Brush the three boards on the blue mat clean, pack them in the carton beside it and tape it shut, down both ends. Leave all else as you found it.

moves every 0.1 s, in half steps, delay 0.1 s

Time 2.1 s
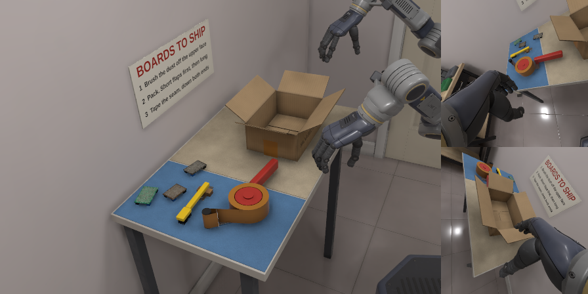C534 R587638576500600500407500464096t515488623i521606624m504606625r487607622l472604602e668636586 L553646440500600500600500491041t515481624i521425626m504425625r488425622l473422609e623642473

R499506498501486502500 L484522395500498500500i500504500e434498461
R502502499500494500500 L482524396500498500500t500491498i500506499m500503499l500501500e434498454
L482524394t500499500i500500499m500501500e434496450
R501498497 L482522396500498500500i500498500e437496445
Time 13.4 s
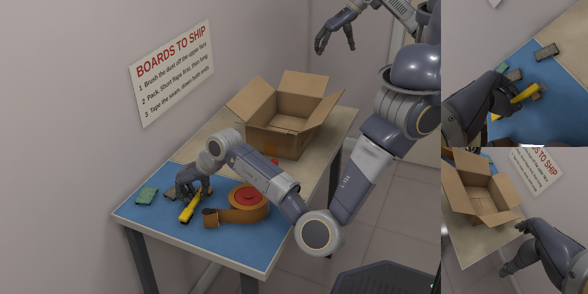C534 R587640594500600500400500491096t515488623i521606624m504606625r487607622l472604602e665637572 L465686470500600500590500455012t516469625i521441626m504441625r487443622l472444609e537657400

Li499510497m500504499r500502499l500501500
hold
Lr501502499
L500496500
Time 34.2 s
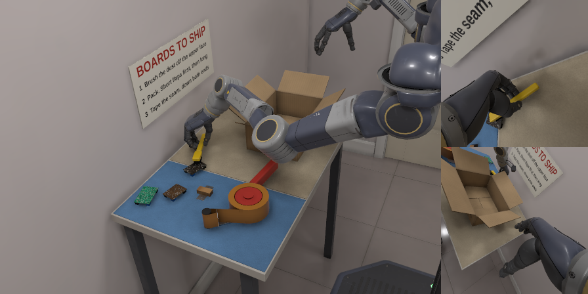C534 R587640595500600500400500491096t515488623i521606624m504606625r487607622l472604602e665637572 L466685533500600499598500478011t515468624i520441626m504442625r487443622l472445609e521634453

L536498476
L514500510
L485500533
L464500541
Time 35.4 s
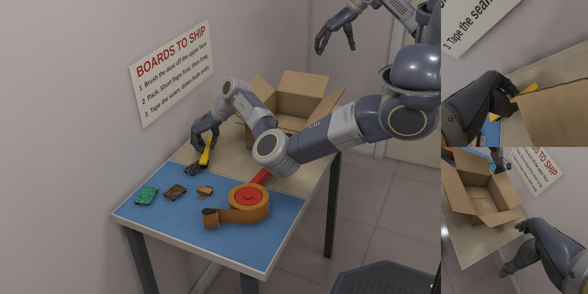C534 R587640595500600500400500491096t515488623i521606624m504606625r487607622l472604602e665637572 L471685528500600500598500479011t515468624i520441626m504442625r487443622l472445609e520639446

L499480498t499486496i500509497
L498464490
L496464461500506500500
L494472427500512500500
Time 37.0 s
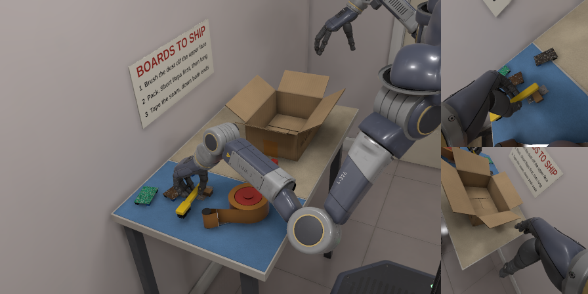C534 R587640594500600500400500491096t515488623i521606624m504606625r487607622l472604602e665637572 L465683470500600500587500451011t515468624i521441625m504442625r487443622l472445609e533652397

L502516499
L502504499
hold
hold
L502500499500502500500t500493498i500504499m500502499
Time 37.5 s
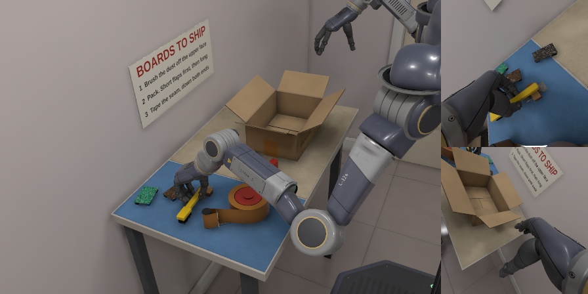C534 R587640594500600500400500491096t515488623i521606624m504606625r487607622l472604602e665637572 L465686470500600500587500451011t515468624i521441625m504442625r487443622l472445609e535654397

Lt500499500i500501500m500501500r500501500
Lt500502500i500498500m500498500r500498500l500498500
L499498498t500503500i500497500m500497500r500497500l500497500
Lt500503500i500496500m500496500r500495500l500495500
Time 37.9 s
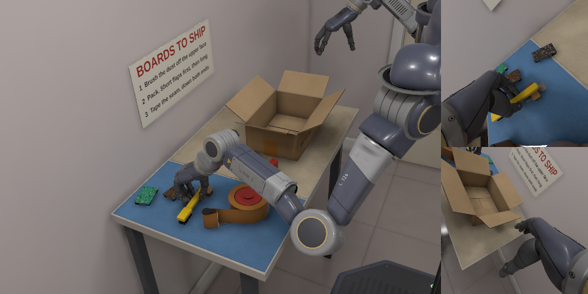C534 R587640594500600500400500491096t515488623i521606624m504606625r487607622l472604602e665637572 L465686470500600500587500451015t515470625i521440626m504441625r487442622l472444609e535654397

Lt500507500i500491500m500491500r500491500l500491500
Lt500514500i500484500m500486500r500486500l500478500
Lt500519500i500479500m500481500r500482500l499477501
Lm500484500l499481500
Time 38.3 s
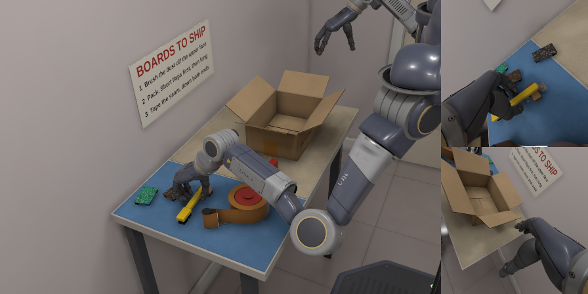C534 R587640594500600500400500491096t515488623i521606624m504606625r487607622l472604602e665637572 L465686470500600500587500451036t515479625i521428626m504429625r487430622l472429610e535654397

Lr500488500l501490499
Lt500502500l501495499
hold
Lm500499500
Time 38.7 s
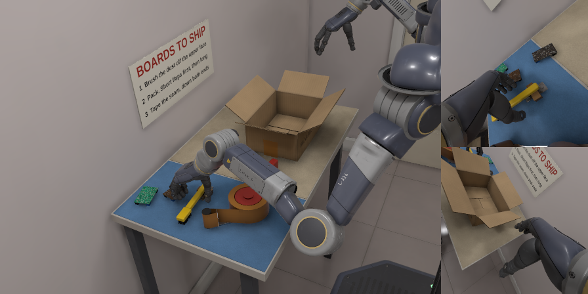C534 R587640594500600500400500491096t515488623i521606624m504606625r487607622l472604602e665637572 L465686470500600500587500451060t515491625i521415626m504416625r487416622l472414609e535654397

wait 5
L501492497
L501480497
L492464501500498500500
L474450505500494500500
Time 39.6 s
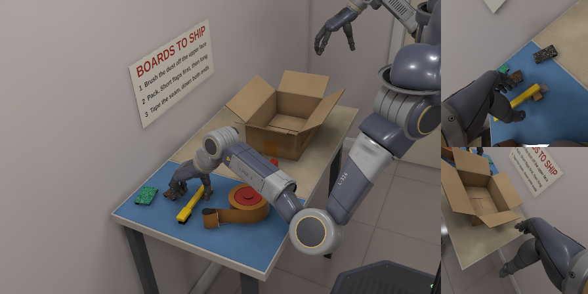C534 R587640594500600500400500491096t515488623i521606624m504606625r487607622l472604602e665637572 L464683470500600500587500451060t515490625i521415626m504416625r487415622l472413609e534653397

L450456510500488500500e450460521
L427478517501484502500e449458534
L413496520501482502500e453460545
L412502520501480502500e456462553
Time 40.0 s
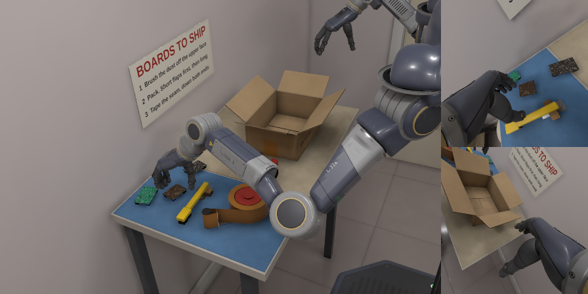C534 R587640594500600500400500491096t515488623i521606624m504606625r487607622l472604602e665637572 L452676473500600500591500459060t515490625i521415626m504416625r487415622l472413609e525646401

L413502520501480502500e460462558
L417500518501482504500e464460563
L430500513501486504500
L453500507499490503500
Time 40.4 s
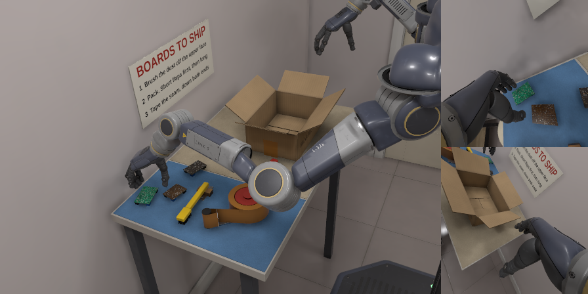C534 R587640595500600500400500491096t515488623i521606624m504606625r487607622l472604602e665637572 L433677478499600500596501472060t515490625i521415626m504416625r487415622l472413609e515637414

L475500503499494503500
L492500501
hold
L501500497
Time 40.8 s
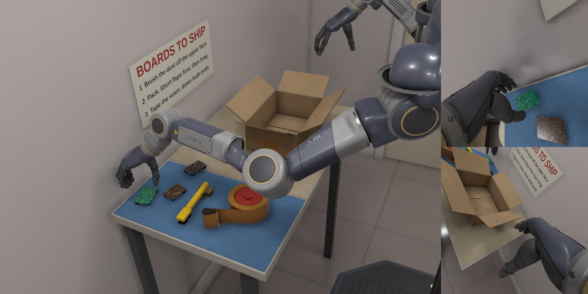C534 R587640594500600500400500491096t515488623i521606624m504606625r487607622l472604602e665637572 L428677479499600500597501476060t515490625i521415626m504416625r487415622l472413609e513633420

hold
L501506497
L500516500
L501530502503502501500
L499544503
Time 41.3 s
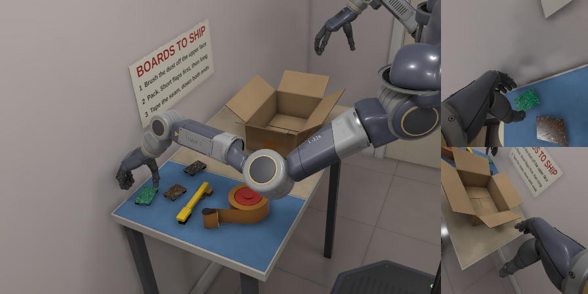C534 R587640594500600500400500491096t515488623i521606624m504606625r487607622l472604602e665637572 L427679479499600500597501476060t515490625i521415626m504416625r487415622l472413609e513634420

L498544501
L500534500
L502522499
L502518499
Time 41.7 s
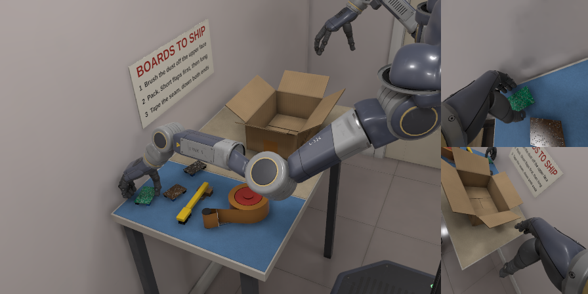C534 R587640595500600500400500491096t515488623i521606624m504606625r487607622l472604602e665637572 L427688479498600501597502475060t515490625i521415626m504416625r487415622l472413609e515637422

L501512497
hold
hold
hold
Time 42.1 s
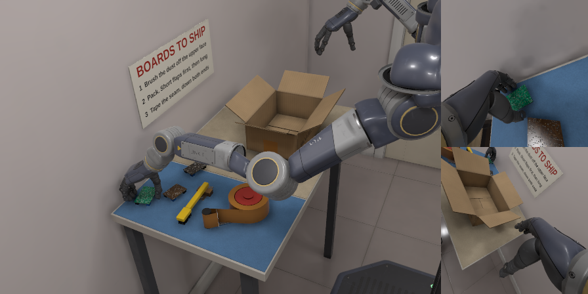C534 R587640595500600500400500491096t515488623i521606624m504606625r487607622l472604602e665637572 L427690479498600501597502475060t515491625i521415626m504416625r487415622l472413609e515637423

L501502497t500496500i500504500m500505500r500505500l500506500
L501500497
L501498497m500505500r500505500
Lt500496500i500504500m500505500r500505500l500505500
Lt500496500i500505500m500505500r500505500l500505500
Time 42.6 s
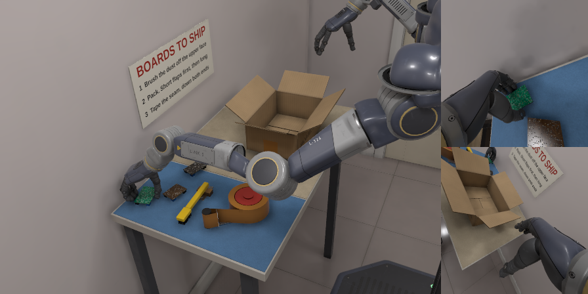C534 R587640595500600500400500491096t515488623i521606624m504606625r487607622l472604602e665637572 L427690480498600501597502475053t515488625i521419626m504421625r487420622l472419609e515637423

Lt500496500m500505500r500506500l500506500
Lt500496500i500506500m500505500r500506500l500505500
Lt500500499i500506500m500501500r500506500l500505500
Li500506500m500499500r500501500l500505500
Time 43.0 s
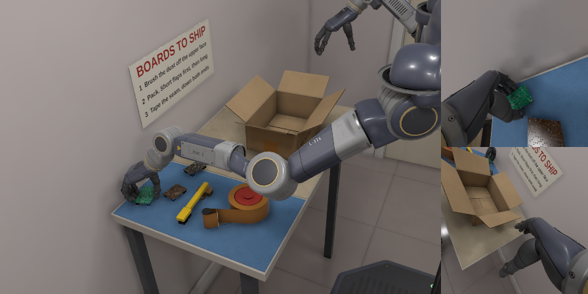C534 R587640594500600500400500491096t515488623i521606624m504606625r487607622l472604602e665637572 L427690479498600501597502475046t515486625i521425626m504426625r487427622l472426609e515637423

Lt500496500i500502500m500501500r500501499l500503500
Lt500494500i500501499r500502499
Li500500499r500501500
hold
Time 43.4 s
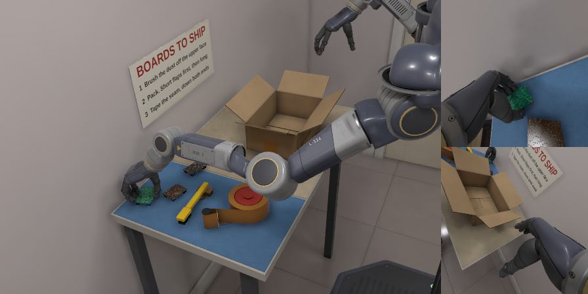C534 R587640594500600500400500491096t515488623i521606624m504606625r487607622l472604602e665637572 L427690479498600501597502475045t515487625i521426626m504426625r487428621l472430609e515637423

L502488499t500496500
L504472499
L501448497
L501428497e485472489
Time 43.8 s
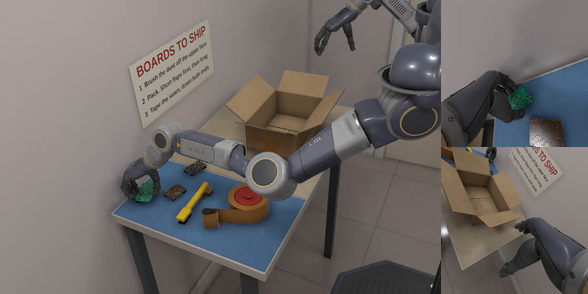C534 R587640595500600500400500491096t515488623i521606624m504606625r487607622l472604602e665637572 L427686479498600501597502475045t515486625i521426625m504426626r487428622l472430609e515637422

L502410499500502500500e481462488
L506400500
L521402511500502500500
L540412521500504500500
